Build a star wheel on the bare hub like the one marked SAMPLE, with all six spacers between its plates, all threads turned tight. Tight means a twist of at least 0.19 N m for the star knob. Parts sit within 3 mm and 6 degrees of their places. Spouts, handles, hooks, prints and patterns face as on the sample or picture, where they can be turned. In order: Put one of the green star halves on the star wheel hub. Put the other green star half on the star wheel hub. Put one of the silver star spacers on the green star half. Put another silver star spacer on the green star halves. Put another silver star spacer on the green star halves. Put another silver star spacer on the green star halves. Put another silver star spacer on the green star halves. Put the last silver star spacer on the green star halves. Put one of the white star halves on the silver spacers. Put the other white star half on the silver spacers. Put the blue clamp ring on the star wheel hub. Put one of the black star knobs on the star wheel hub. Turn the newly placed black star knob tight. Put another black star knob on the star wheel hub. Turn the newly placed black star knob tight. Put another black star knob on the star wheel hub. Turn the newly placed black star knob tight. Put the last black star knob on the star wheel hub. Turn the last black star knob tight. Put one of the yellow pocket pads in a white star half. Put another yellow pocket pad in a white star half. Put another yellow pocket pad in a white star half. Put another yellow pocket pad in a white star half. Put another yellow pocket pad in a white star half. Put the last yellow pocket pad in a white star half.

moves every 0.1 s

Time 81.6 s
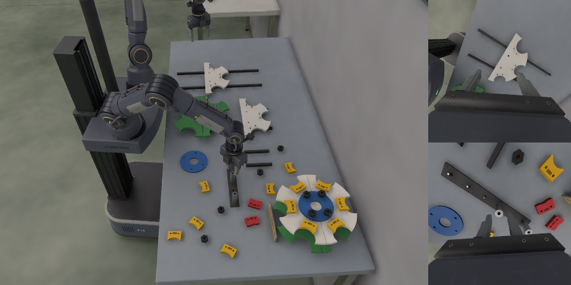C547 R516781470499600500568500427034e454674472 L478737658500600500588500547081e410647637

R499499502
hold
hold
hold
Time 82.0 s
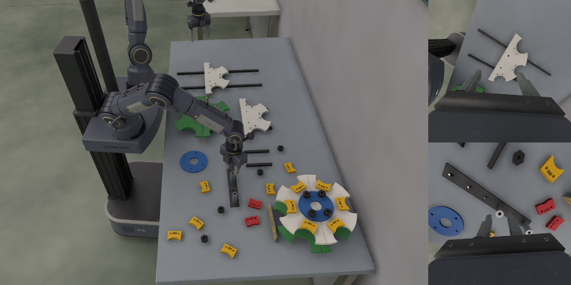C547 R516781471499600500568500427034e454674472 L478737658500600500588500547081e410647637

R499505500
R499511500
R499517500
R499519500
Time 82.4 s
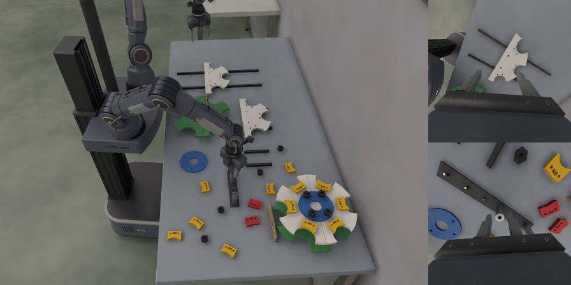C547 R516787471499600500568500427034e456676472 L478737658500600500588500547081e410647637

R499516500
R499511500
R499505500
hold
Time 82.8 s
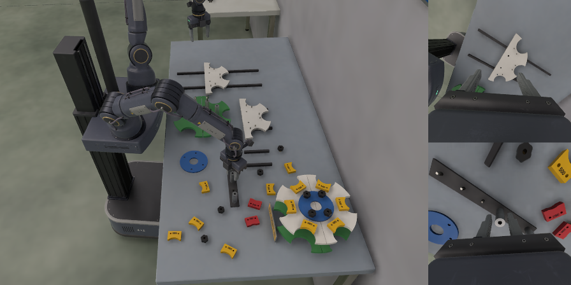C547 R516792471499600500568500427034e458679471 L478737658500600500588500547081e410647637

hold
R499499499500501499474
hold
R499499500500500500500
hold
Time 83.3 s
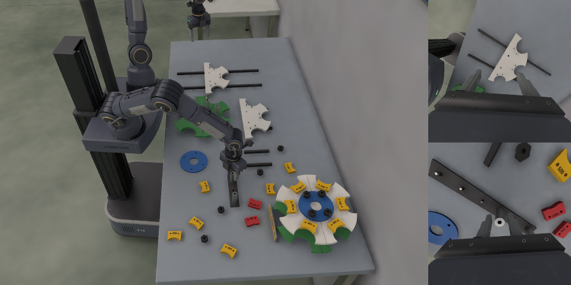C547 R516791471500600500568500426034e458679471 L478737658500600500588500547081e410647637

hold
hold
hold
hold
R499490500
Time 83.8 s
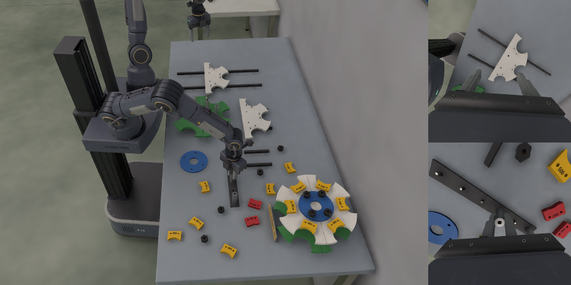C547 R516791471500600500568500427019e458679471 L478737658500600500588500547081e410647637

R498479502500499500500
R494469512500496500500
R489462524500493500500
R484462538500490500500
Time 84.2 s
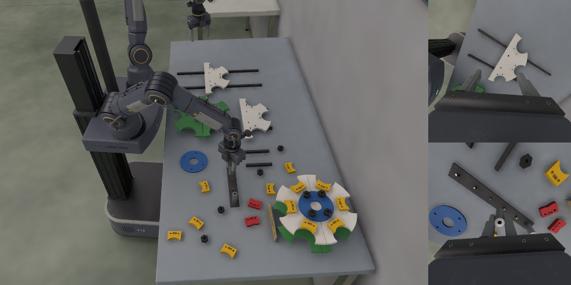C547 R514779476500600500572500431019e452671474 L478737658500600500588500547081e410647637

R479468548500487500500
R477474552500485500500
R476477555500484501500
R476480555500484501500
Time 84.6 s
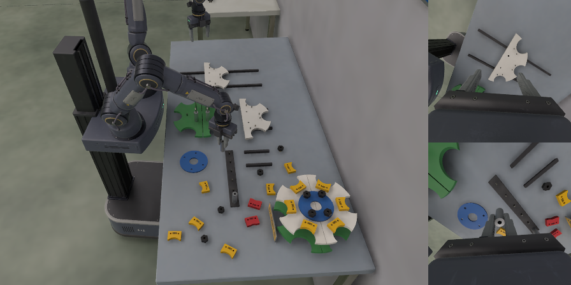C547 R505767498500600499585500448019e445661481 L478737658500600500588500547081e410647637

R476480556501484500500
R476481556501484500500
R475483556500484500500
R475485558500484500500
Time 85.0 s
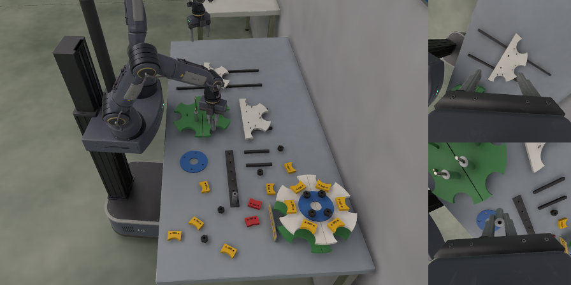C547 R494759523500600499595499470019e440655488 L478737658500600500588500547081e410647637

R476486557501484500500
R475488556501484501500
R475491556500483501500
R475493558500483500500
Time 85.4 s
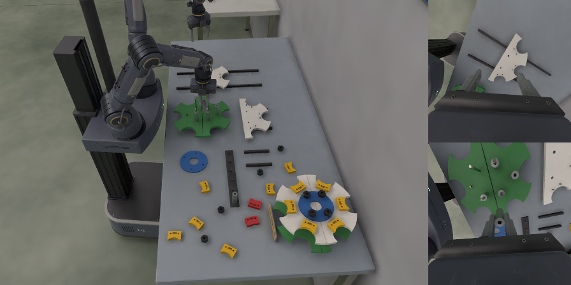C547 R484754548500600499600500495019e441654498 L478737658500600500588500547081e410647637

R475495557501484500500
R477499550501486500500
R480502543500487500500
R488507528500492500500
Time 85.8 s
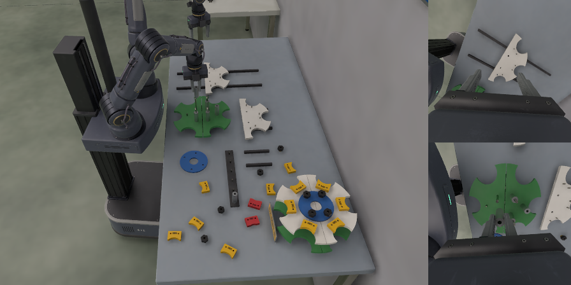C547 R475754571500600499598500517019e445656511 L478737658500600500588500547081e410647637

R495510511501497500500
R498507502
hold
hold
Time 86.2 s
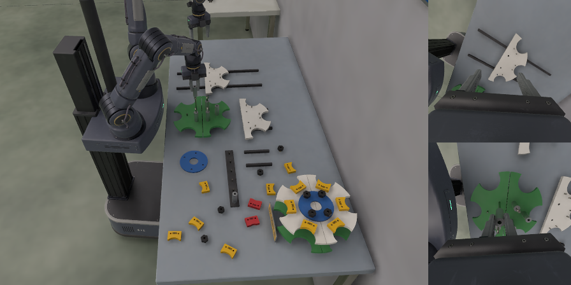C547 R473757575500600500598500520019e446657513 L478737658500600500588500547081e410647637

hold
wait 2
R499499498
hold
R499500498
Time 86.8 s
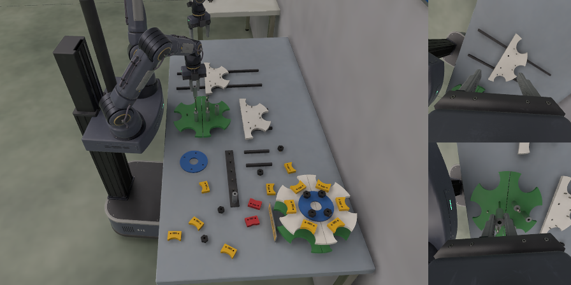C547 R473757574500600500598500520019e446657513 L478737658500600500588500547081e410647637

hold
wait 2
R499501499
R499503499
R499504499
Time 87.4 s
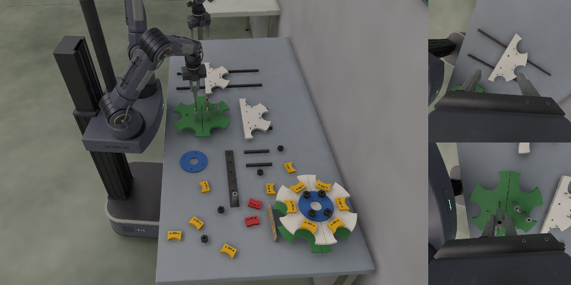C547 R474758574500600500598500520019e447657513 L478737658500600500588500547081e410647637

R499505499
R498505499
R499505499
R500505499
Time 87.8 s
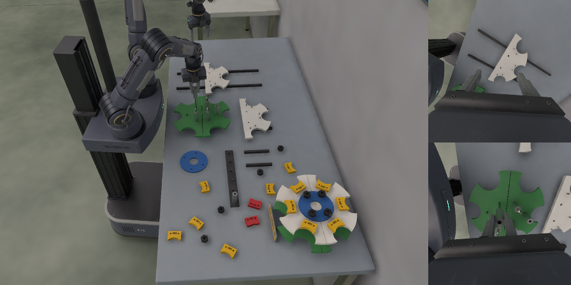C547 R474760574500600500598500520019e448658514 L478737658500600500588500547081e410647637

R499504499
R498502500
hold
R498500498
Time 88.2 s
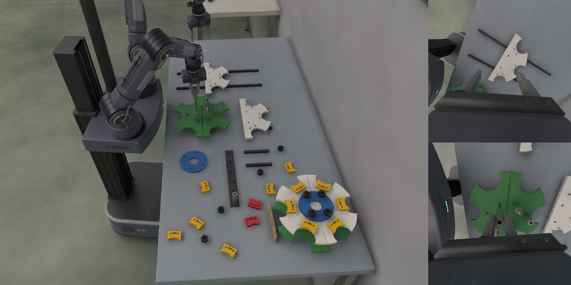C547 R473761574500600500598500520019e448658515 L478737658500600500588500547081e410647637

R499500497
R501500498
R501500499
R500501499
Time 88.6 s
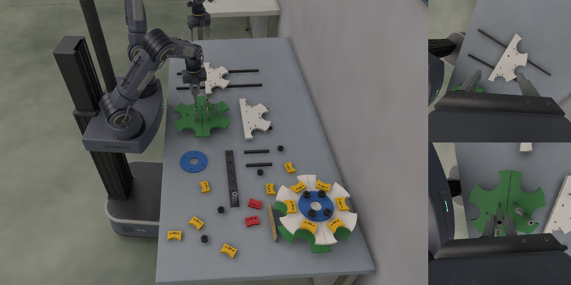C547 R474762574499600500598500520019e448658514 L478737658500600500588500547081e410647637

R499502499
hold
hold
hold
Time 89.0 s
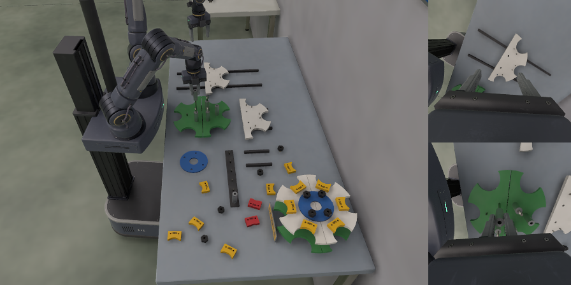C547 R474762574500600500598500520019e449659515 L478737658500600500588500547081e410647637

R499506499
R499514499
R499520499
R499524499
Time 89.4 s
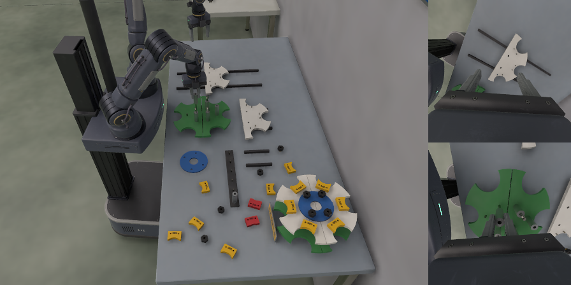C547 R474769574500600500598500520019e451661517 L478737658500600500588500547081e410647637

R499524499
R499522499
R499517499
R499511499
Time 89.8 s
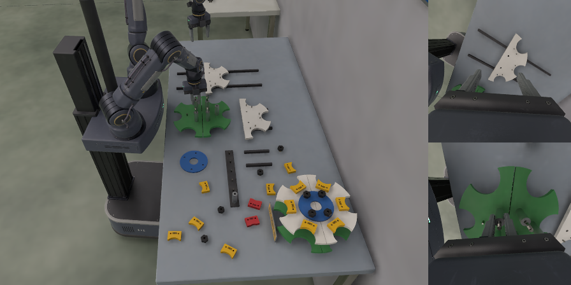C547 R474778574500600500598500520019e454665521 L478737658500600500588500547081e410647637

R499506499
R499504499500500499511
hold
hold
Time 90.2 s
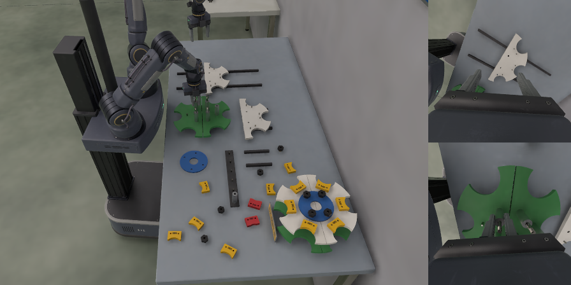C547 R474780574501600500598499520023e455665522 L478737658500600500588500547081e410647637

hold
hold
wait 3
R499490499
R499478499500500500504
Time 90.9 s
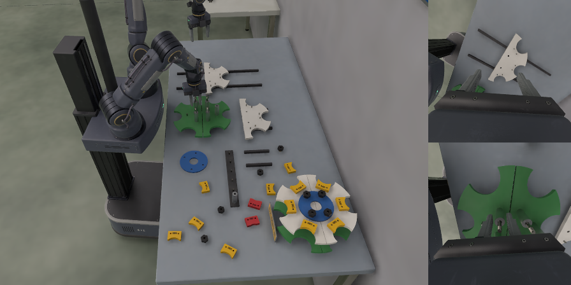C547 R474778574501600500598500520030e454664521 L478737658500600500588500547081e410647637

R499461498
R501451494500501500500
R508461474500507500500
R515478452500513500500
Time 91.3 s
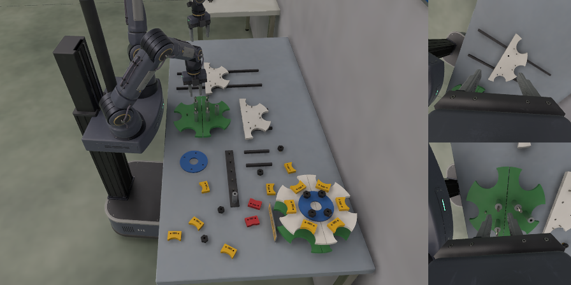C547 R475761570501600500599499516034e447657512 L478737658500600500588500547081e410647637

R519490439500517501500
R520496438500518501500
R521500437500518500500
R520502438499517500500
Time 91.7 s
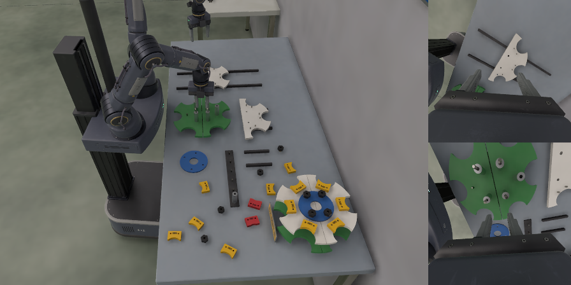C547 R484759543500600500599500490034e441654496 L478737658500600500588500547081e410647637

R520503438499517500500
R520504439500517500500
R520505438500518500500
R520506439499517499500
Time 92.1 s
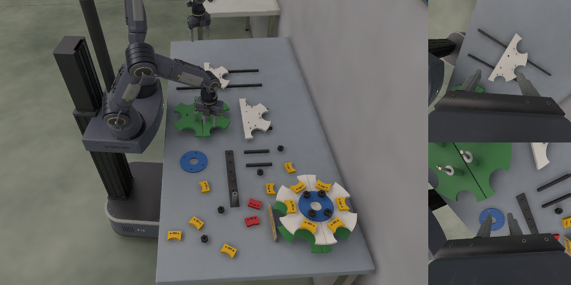C547 R493761516499600500593501464034e438655485 L478737658500600500588500547081e410647637

R520508440499517499500
R520510439500517500500
R520511440500517500500
R520511439499517500500
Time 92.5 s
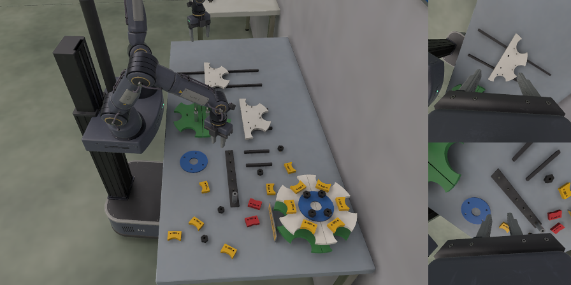C547 R502765489500600500581501441034e440659478 L478737658500600500588500547081e410647637

R519512441499517500500
R519514441500517499500
R519516441500517499500
R519517443500516500500
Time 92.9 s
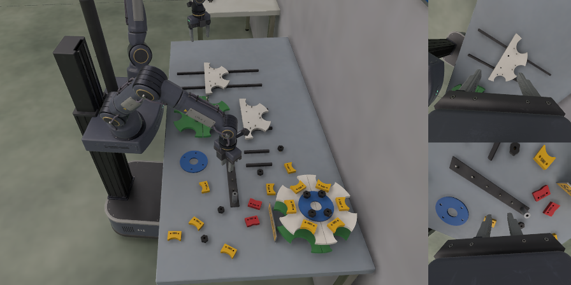C547 R511771463500600500563500422034e447668471 L478737658500600500588500547081e410647637

R517518448499515500500
R514517458499512499500
R508516474500508499500
R503514488
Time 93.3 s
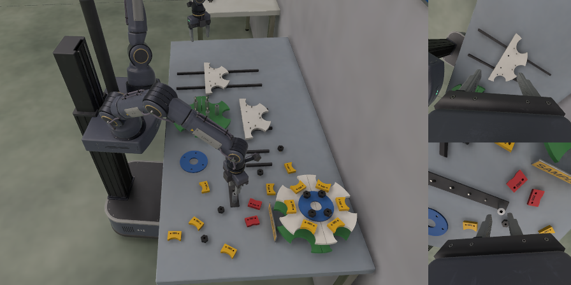C547 R517779445499600500547501412034e453679464 L478737658500600500588500547081e410647637

R501507498499501499500
R500502500
R499499501500500500500
hold
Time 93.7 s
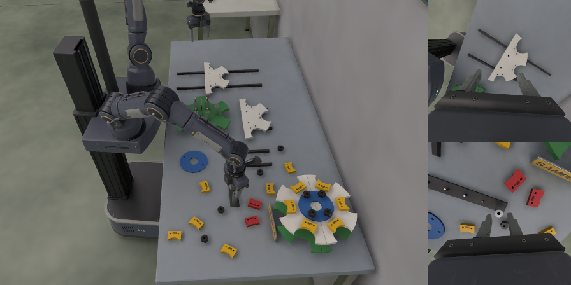C547 R517781444500600500547500412034e454680464 L478737658500600500588500547081e410647637

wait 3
R499499501
hold
R499499501
hold
hold
R499505500
